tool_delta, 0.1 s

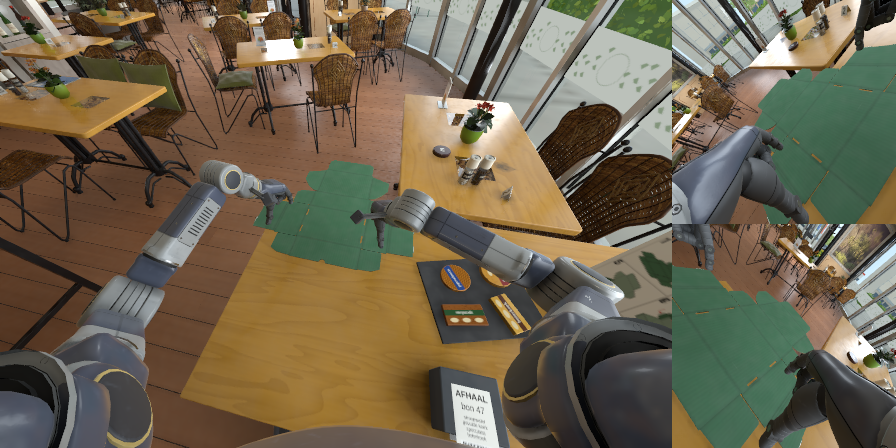R 123 537 404, 0 100 0, -11 0 99, 62, tips 15 -8 124, 16 96 126, 6 43 75, -10 40 66, -22 39 60. L -177 533 477, 0 100 0, -55 0 -83, 62, tips 15 7 124, 15 -96 126, 6 -44 74, -10 -40 66, -21 -39 60. Base. Head -3 52. Camera 656, 0 78 62, 100 0 0

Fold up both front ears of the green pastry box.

R500499533500500500497t500502501i500499500m500500500r500500500l500500500 L500501534500500500492t500496502i500503501m500500500r500500499l500500500 B500500500 E500500
